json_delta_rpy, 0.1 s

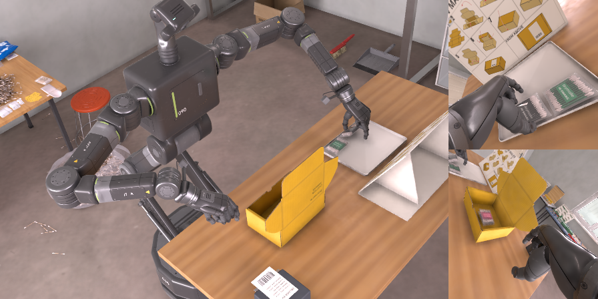R 467 -228 169, 14 12 -98, 75 64 18, 39, tips 15 9 124, 15 84 125, 6 44 74, -10 40 66, -22 39 59. L 443 480 26, -1 0 -100, -100 -4 1, 51, tips 15 0 124, 15 -88 126, 6 -43 74, -10 -40 66, -22 -39 60. Base. Camera 1311 -856 1381, -59 46 -66, 69 71 -11

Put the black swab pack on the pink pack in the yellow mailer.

{"left": {"position": {"x": 4.5, "y": 0.2, "z": 0.9}, "grip": 0.38, "thumb": {"thumb_x": 0.2, "thumb_y": -2.1, "thumb_z": 0.0}}}
